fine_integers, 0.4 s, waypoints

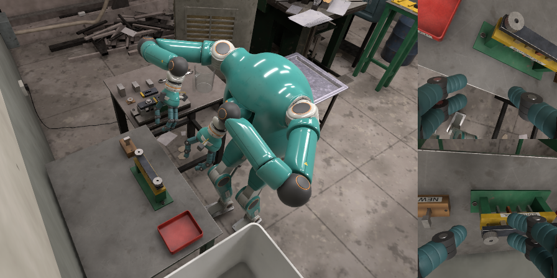R 435 -112 190, 44 17 -88, -12 98 12, 41, tips 0 -30 146, 12 28 147, -12 28 147. L 429 101 188, 44 -17 -88, 28 -91 31, 42, tips 0 30 145, 12 -29 146, -12 -29 146. Base. Camera 801 641 1033, -42 -52 -74, -81 58 5
43480,-11209,19009,-1283,26625,2038,4143,0,-3021,14567,1152,2832,14670,-1152,2832,14670,42931,10082,18815,27784,5079,6071,4185,0,3013,14534,1152,-2882,14626,-1151,-2882,14626,0,0,0

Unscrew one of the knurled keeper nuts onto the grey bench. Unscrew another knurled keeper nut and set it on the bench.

43345,-11198,19071,-1286,26610,2036,4175,0,-3053,14573,1152,2869,14677,-1151,2870,14677,42803,10087,18873,27775,5079,6097,4197,0,3045,14541,1152,-2919,14633,-1151,-2919,14633,7027,826,-160
